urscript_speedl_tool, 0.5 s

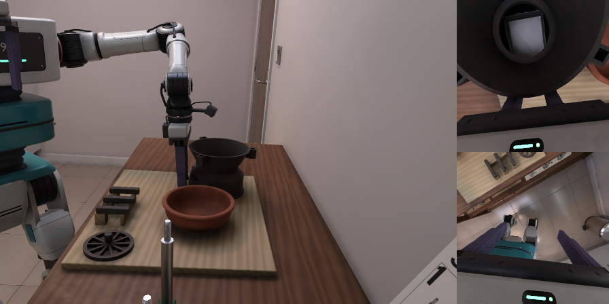R -488 138 707, 0 100 0, -56 0 -83, 128. L -100 395 898, 7 100 1, 3 0 -100, 38. Base. Camera 436, 2 32 95, 100 -7 0

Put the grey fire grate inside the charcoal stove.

speedl(in_tool([0.000, 0.000, 0.000, 0.00, 0.00, 0.00]), a=5) # right
rq_move(0) # right
speedl(in_tool([-0.002, 0.002, -0.037, 0.00, 0.00, 0.00]), a=5) # left
rq_move(171) # left
set_base([0.000, 0.000, 0.000])
